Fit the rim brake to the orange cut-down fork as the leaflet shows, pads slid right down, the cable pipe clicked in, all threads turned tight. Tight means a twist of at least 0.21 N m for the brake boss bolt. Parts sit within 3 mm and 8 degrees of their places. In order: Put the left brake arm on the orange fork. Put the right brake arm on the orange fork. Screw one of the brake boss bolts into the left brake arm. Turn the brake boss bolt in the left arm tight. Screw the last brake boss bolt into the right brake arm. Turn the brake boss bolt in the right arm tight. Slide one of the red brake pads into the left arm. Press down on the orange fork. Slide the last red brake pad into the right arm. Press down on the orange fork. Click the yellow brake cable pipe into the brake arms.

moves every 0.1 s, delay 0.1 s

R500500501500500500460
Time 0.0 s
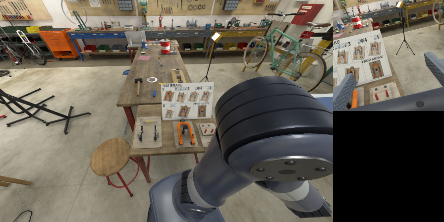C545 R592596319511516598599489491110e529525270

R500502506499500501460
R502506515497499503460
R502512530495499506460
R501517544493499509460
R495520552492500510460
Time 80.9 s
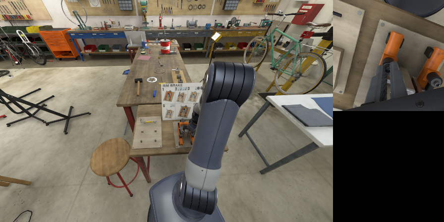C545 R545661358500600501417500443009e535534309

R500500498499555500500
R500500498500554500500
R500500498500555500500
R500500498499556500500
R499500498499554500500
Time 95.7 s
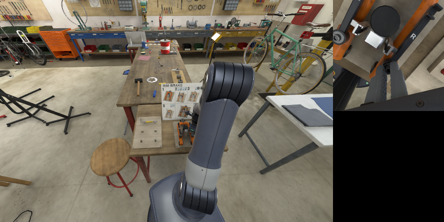C545 R545662358500600501564499577009e535535310

R500511499499542500500
R499511499499542500500
R499510499500540500500
R499505500500526500500
R499500500500509500512
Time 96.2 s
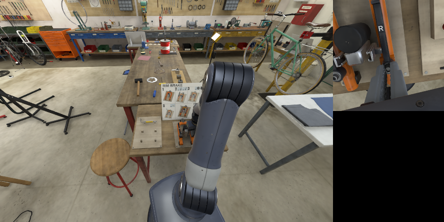C545 R545662358501600501599499511009e535535310

R500499500
hold
hold
hold
hold
R500495500500493500500
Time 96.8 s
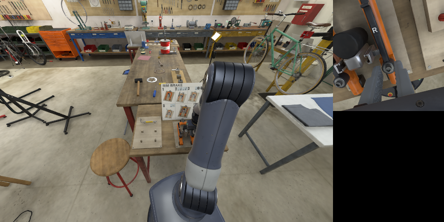C545 R545662357501600501600499503021e535534309

R500489500500484500500
R501484500500473500500
R503483501500464500500
R507485503500459500500
R512490505500458500500
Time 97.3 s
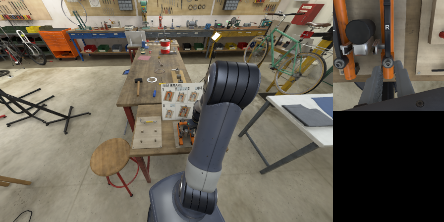C545 R546655358501600501592499540021e534532305

R516495507500457500500
R517499507500456500500
R516500507500457500500
R516500507500457500500
R516500507500456500500
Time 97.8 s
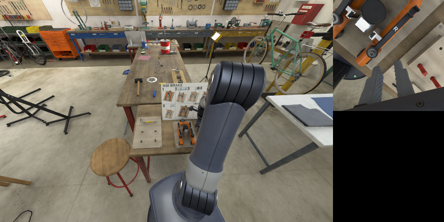C545 R554653361500600501535499594021e537533305

R515500506500456499500
R515500506500457499500
R515500507500456500500
R516500507500456500500
R516500507500456500500
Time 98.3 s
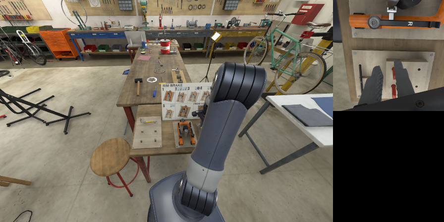C545 R562653365500600501455499589021e541535309

R516502507500455500500
R515504506500456500500
R513510505500457500500
R510514504500460500500
R506516502500468500500
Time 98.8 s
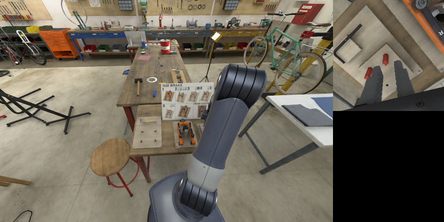C545 R570655369500600500404500529021e546538313

R503514501500478500500
R500508500500489499500
hold
R499499499500500500500
hold
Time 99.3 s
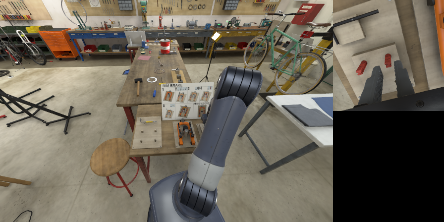C545 R572661370500600500400500493021e548541317

R500500499
R500504499500501500500
R500508498501502500500
R501509498
R500508499
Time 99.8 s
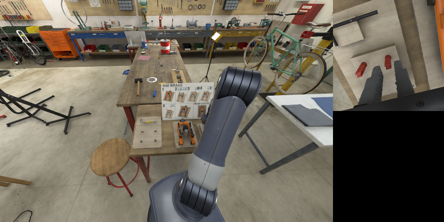C545 R572662369500600500400500495021e548541317

R500505499
hold
R500500499
R500500500500500500479
hold
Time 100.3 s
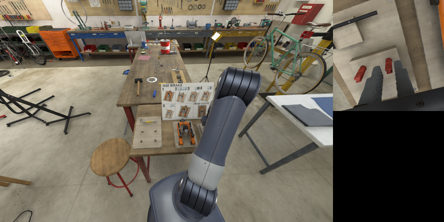C545 R572665369500600501400500495021e549542319

hold
hold
hold
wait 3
R499490499
R499479499
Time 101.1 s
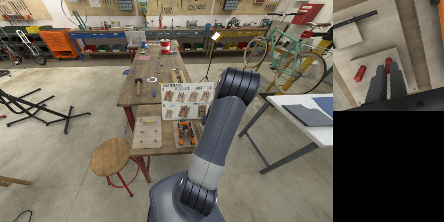C545 R572665369500600501400500495009e549543319

R499470499
R497467499
R491468499500498500500
R484471499500493500500
R476477498501478500500
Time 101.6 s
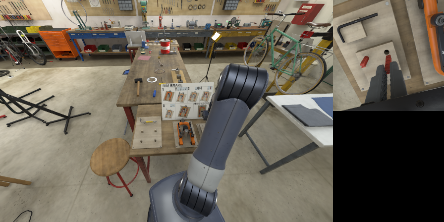C545 R570650369500600501400500494009e544536310

R469485496501463500500
R464493495500454500500
R461498495500451500500
R459500495499450500500
R460500495499450500500
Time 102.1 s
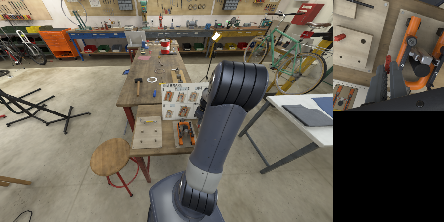C545 R553643367500600501425501434009e536532303

R462501495500453500500
R463501495500457501500
R469500496499466501500
R479500497499478501500
R489500499500488500500
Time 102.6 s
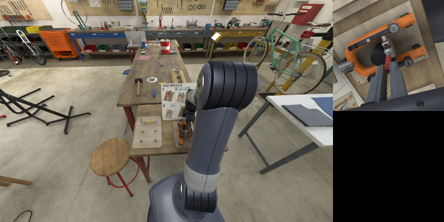C545 R533644365500600500498500400009e529530301

hold
R500500500
hold
R500500499
R500503498501501501500
R500506497
R500507498
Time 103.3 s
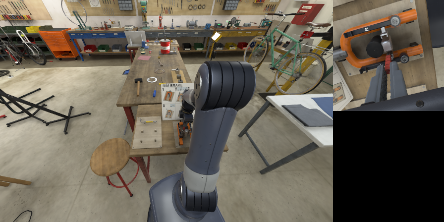C545 R530644364500600500508500400009e528530300

R500507499
R500507499
R500506499
R500503500
R500501500500500501500
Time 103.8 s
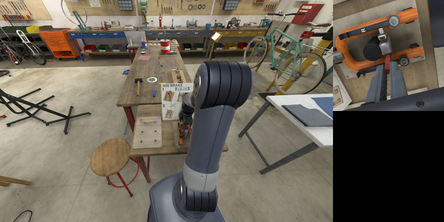C545 R530648364500600501507501400009e528531302

hold
hold
R500504500
R500509500
R500512499
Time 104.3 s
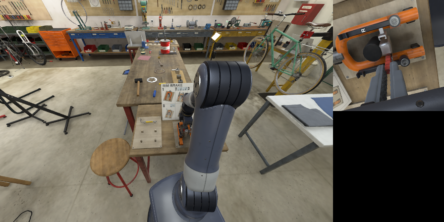C545 R530649364499600501507501400009e528531303

R501513499
R501513499
R500513499
R500512499
R500510500
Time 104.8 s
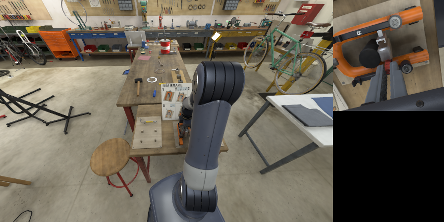C545 R530656364499600501507501400009e529534308

R501506500
hold
hold
R500502500500500499513
hold
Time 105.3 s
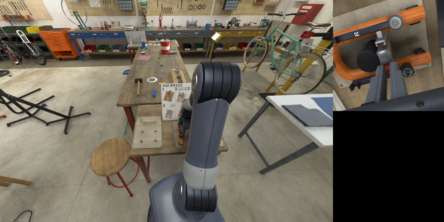C545 R530659364498600501507501400009e529535311

hold
hold
hold
hold
R502492501
R506483502500502500500
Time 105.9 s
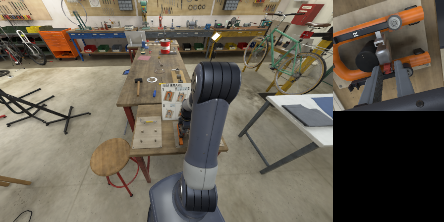C545 R530659363499600500507500400021e528534311

R520482503500515500500
R536488504500529500500
R547494505500541500500
R553498506499548500500
R553500506499549500500
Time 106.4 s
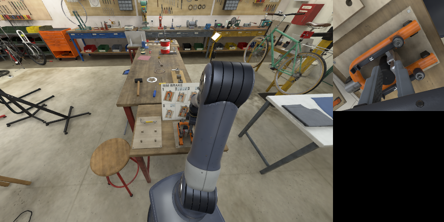C545 R544652365499600501468501405022e534533307

R553501506499549499500
R554500506500549499500
R553501506500546499500
R547507505500538499500
R539514504499529499500
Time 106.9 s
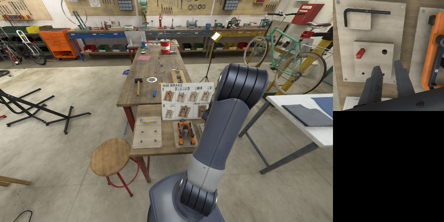C545 R572652369499600500406500467022e546538312

R523519502499516499500
R508520500
R501512500
R499504499
R499499499501500500500
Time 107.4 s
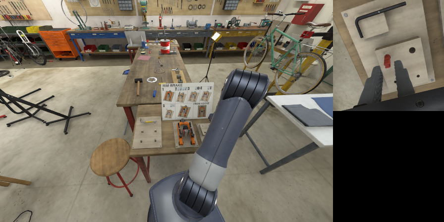C545 R584661370500600499400500494022e554543318

hold
R500500500
hold
R500504500
R501508499500501500500
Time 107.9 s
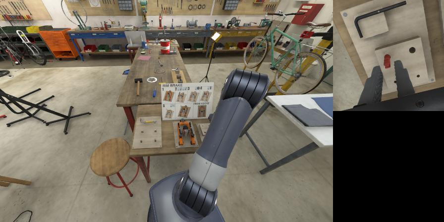C545 R584661370500600500400500494022e554543318

R501510499
R501509499
hold
hold
hold
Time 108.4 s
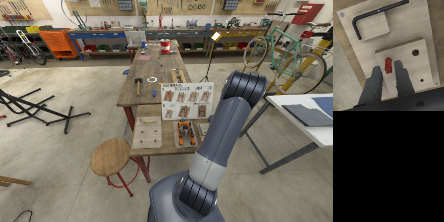C545 R584665370500600500400500495022e555545320

R499500500500500500479
hold
hold
R500499499
hold
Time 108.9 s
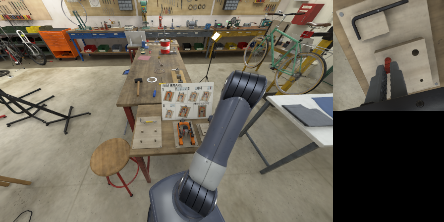C545 R584665370500600500400500495009e555545320

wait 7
R500490499
R500480499
R499472499
R497468499
R492467499500501500500
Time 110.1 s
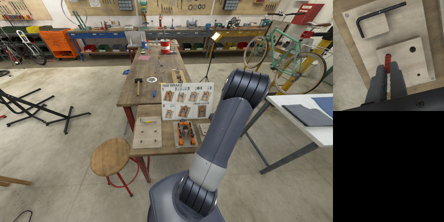C545 R584658370500600500400500495009e553542316

R486470499500504500500
R479477498501517500500
R474484497501530499500
R470491495501538500500
R467496495500540501500
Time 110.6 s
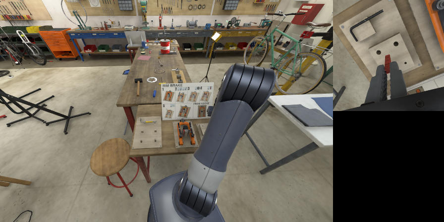C545 R575644369501600501402501519009e545535308

R466499496500539501500
R465500496499540501500
R466500495499539501500
R465501495500539501500
R464501495500537501500
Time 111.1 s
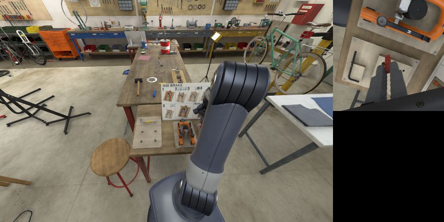C545 R557643367501600500440500580009e537532304

R463500495499535501500
R469500496499528500500
R477500496500519500500
R487500498500510500500
hold
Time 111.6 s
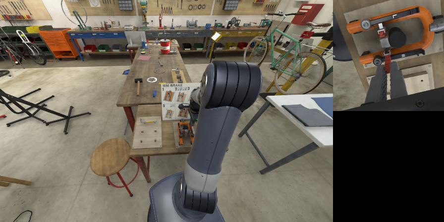C545 R540644364500600500492500600009e531531301

R500500500500500501500
hold
hold
R502503499501500499500
R503507498
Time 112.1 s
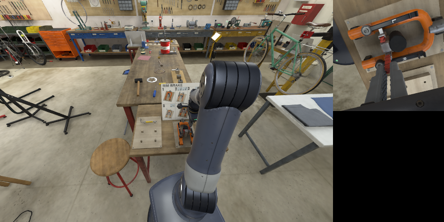C545 R539644364500600500495500600009e531531301

R502508498
R501507499
R500506500
R500506500
hold
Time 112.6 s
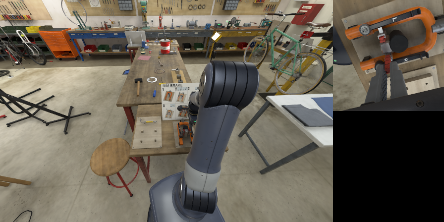C545 R539647364500600501495499600009e531531303

hold
hold
R500504499
R500509499
R500512500
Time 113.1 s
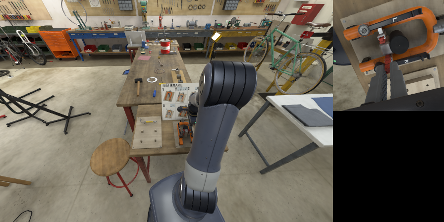C545 R539650364501600501495499600009e531532304

R501512500
R501513499
R500513499
R500512500
R500510500
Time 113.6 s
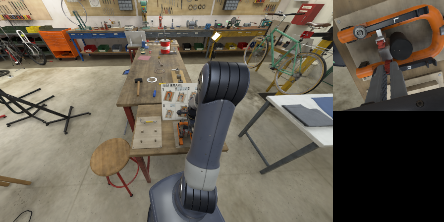C545 R539657364501600500495500600009e532534309

R500506499
hold
hold
R500501499500500500513
hold
hold
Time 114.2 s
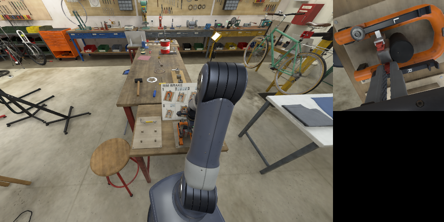C545 R539659364500600501495499600011e532535311

hold
hold
hold
R500491498
R497482499499499500507
R483481507500498500500
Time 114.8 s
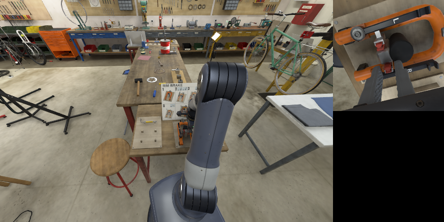C545 R539658364500600501495499600022e532534310

R467487514500496500500
R456493518499495500500
R452498519499496500500
R449500521499497500500
R450500520499498500500
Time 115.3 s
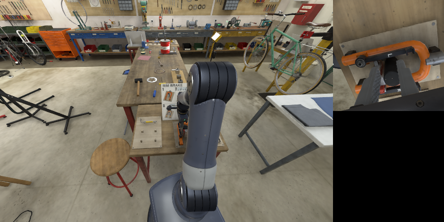C545 R521651371501600500488500599028e525535311

R449500521
R450500521500499501500
R450500521500500501500
R450500521
R450500520501501501500
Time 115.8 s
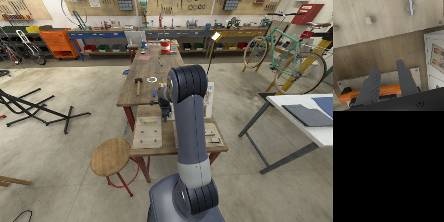C545 R494651383501600498486502599028e512541320

R451501520502501501500
R453506519502502501500
R458512517501502501500
R470521512500502501500
R481528508
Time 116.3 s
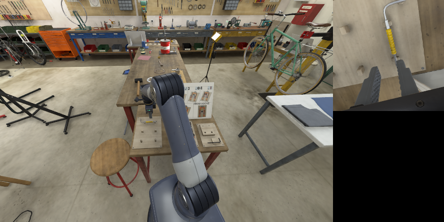C545 R468654393501600500489500599028e499552329

R492528503
R498522500
R501513499
hold
hold
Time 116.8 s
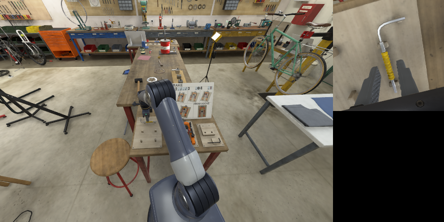C545 R462667395500600500490500599028e494560334

hold
hold
hold
R502499499
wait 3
R502505499500502500500
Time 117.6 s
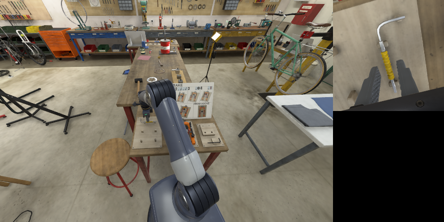C545 R462667396500600500490500599028e495560334

R503511498500504500500
R503514497
R502513497500502500500
R502511499
R501510499
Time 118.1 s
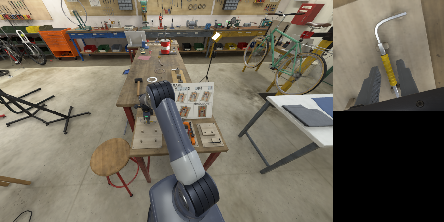C545 R463673395500600500494500600028e494562336

R501506499
hold
hold
R501499499500500500472
hold
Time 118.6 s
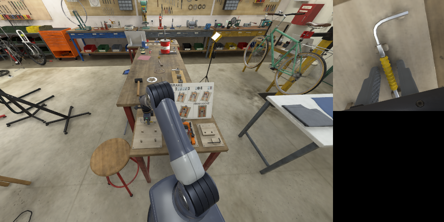C545 R463675395500600500494500600028e494564337

hold
hold
hold
hold
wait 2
R501489500
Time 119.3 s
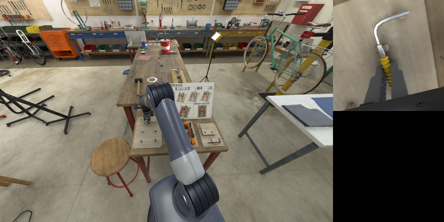C545 R463675395500600500494500600011e494564337

R501479500
R503472499
R507469498
R517469496501499500500
R527474494501498500500
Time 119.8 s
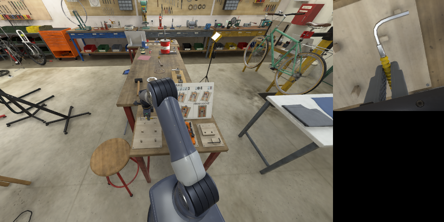C545 R465663395500600500494500600011e496558333

R540483492500498500500
R548493490499498500500
R552499489
R552500488499499499500
R552500489499499499500
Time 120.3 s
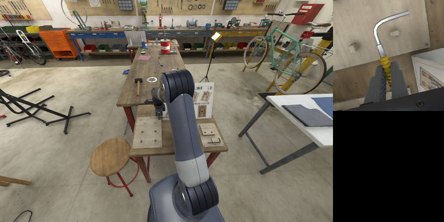C545 R489658390500600500491500600011e508548327

R552500489499499500500
R554501489
R552501489
R551501489501501499500
R547500490501502499500
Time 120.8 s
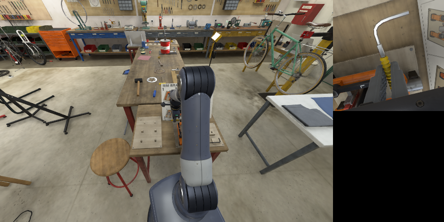C545 R517658384500600499490501599011e521543324

R538500492500503500500
R525500495500502500500
R514500497
R504500498
hold
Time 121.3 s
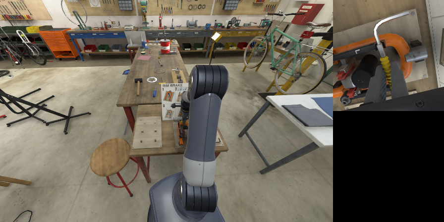C545 R531659382500600500493500600011e529541322

R500500500500501500500
R500499500
hold
hold
hold
R500500499
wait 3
R500505499501500500500
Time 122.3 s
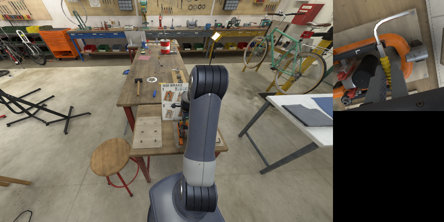C545 R531659382500600500494500600011e529541322

R500511498
R500512498
R500510499
R500510500
R500509500
